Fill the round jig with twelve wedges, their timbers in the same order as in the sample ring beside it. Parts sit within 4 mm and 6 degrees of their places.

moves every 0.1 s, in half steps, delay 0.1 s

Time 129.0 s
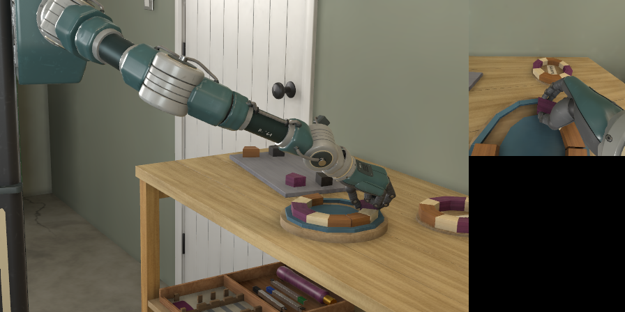C515 R574633649511586550599487501027t515526624i523567625m506568625r490543556l478542551e471564601

R500500502500500520500
R501502504498500518500
R502502502500500512500
R500502502499500506500
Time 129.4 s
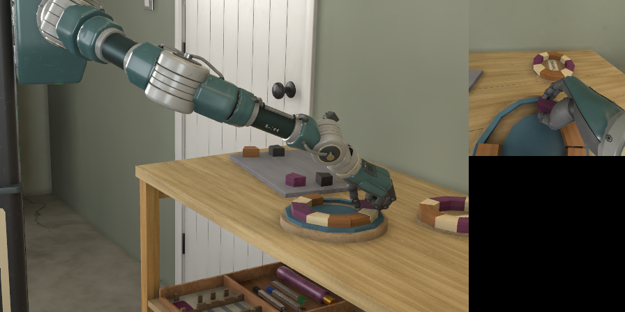C515 R574633649502587550600498501027t515526624i523568625m506568625r490543556l478542551e474563603

R500502502t501514497i500492498m500494498
Rt500505499i500497499m500498499
Rt499500500i500501500m500501500
Rt499499500i499501500m500502500
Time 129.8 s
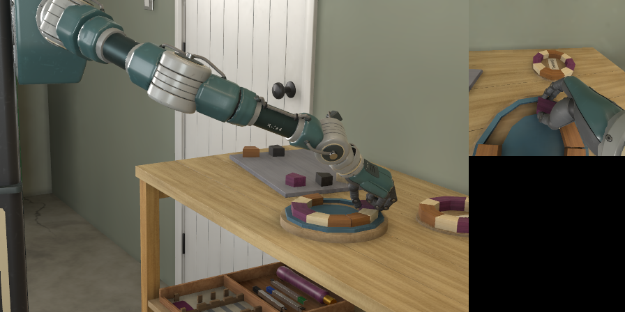C515 R575634649500587550600500501028t516525624i524568625m507568625r490543556l478542551e475563605

Rt499498500i499502500m500502500
Rt500498500i500502500m500502500
Rt500495500i500505500m500506500r500499501l500499501
Rr500499502l501497503
